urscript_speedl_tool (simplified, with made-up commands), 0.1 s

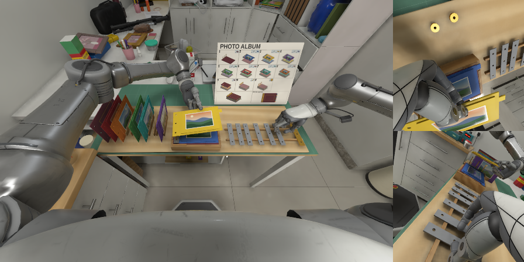R 391 501 342, -13 98 -12, -99 -13 2, 11, tips 16 31 122, 18 70 124, 7 47 80, -11 43 71. L 15 405 396, 37 1 -93, -5 -100 -3, 0, tips 17 -41 134, 18 -56 136, 7 -48 68, -11 -47 60. Base. Head 0 55. Camera 541, 0 82 57, 100 0 0

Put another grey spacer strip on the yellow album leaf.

right: speedl(in_tool([-0.006, -0.006, 0.043, 0.00, 0.00, 0.00]), a=5)
right: rq_move(226)
right: set_thumb([0.000, 0.000, 0.000])
right: set_index([0.000, 0.000, 0.000])
right: set_middle([0.000, 0.000, 0.000])
right: set_ring([0.000, 0.000, 0.000])
left: speedl(in_tool([-0.003, -0.033, 0.006, 0.02, -0.15, -0.02]), a=5)
left: rq_move(255)
left: set_thumb([0.000, 0.000, 0.000])
left: set_index([0.000, 0.000, 0.000])
left: set_middle([0.000, 0.000, 0.000])
left: set_ring([0.000, 0.000, 0.000])
set_base([0.000, 0.000, 0.00])
set_head([0.00, 0.00])
